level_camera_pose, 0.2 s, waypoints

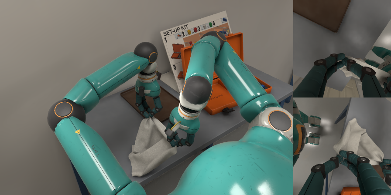R 62 609 579, -18 96 19, -76 -26 60, 0, tips 0 -6 146, 12 2 147, -12 3 147. L -22 606 718, 0 100 0, 84 0 -54, 0, tips 0 8 145, 12 -1 146, -12 -2 146. Base. Camera 744, -3 60 80, 100 5 0
R516652395482596519424474560000t500500500i500500500m500500500 L495651430500600500584500446000t500500500i500500500m500500500 B500500500

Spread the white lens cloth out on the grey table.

R518645394483597516416477548000t500532478i500475484m500475484 L490644425500600500591500458000t500472482i500521487m500522487
